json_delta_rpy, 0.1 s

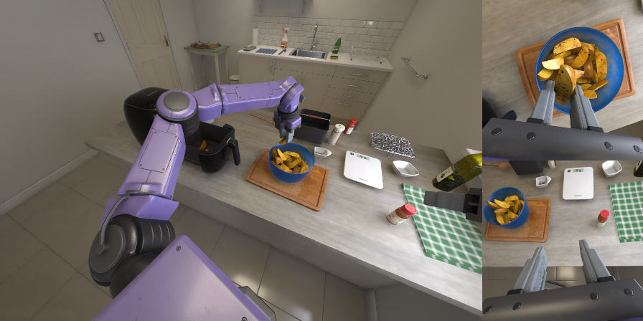R 480 -166 370, 60 24 -76, 37 -93 0, 50. L 657 239 226, 25 -5 -97, -30 -95 -3, 26. Base. Head 38 46. Camera 113 51 644, 54 43 -72, 62 -78 0

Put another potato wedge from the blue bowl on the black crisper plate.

{"left": {"position": {"x": -8.1, "y": 6.6, "z": 1.8}, "rotation": {"roll": 1.4, "pitch": -1.8, "yaw": 3.0}, "grip": 0.26}}
